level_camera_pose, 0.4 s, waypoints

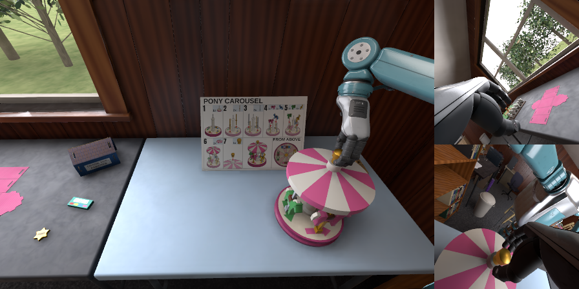R 308 347 360, 1 100 2, -28 2 -96, 42, tips 15 18 124, 21 75 125, 4 75 125. L -573 387 43, -50 76 41, 59 65 -49, 38, tips 15 -20 125, 21 -74 126, 4 -74 126. Base. Head -22 41. Camera 643, 0 66 75, 100 0 0
R577587340501600502472502404042t500500500i500500500m500500500 L357597261450576541559565451038t500500500i500500500m500500500 B500500500 E500500

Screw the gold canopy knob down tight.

R577587340500600500503500400043t500499500 L357597261451576542559565451039 B500500499 E504502
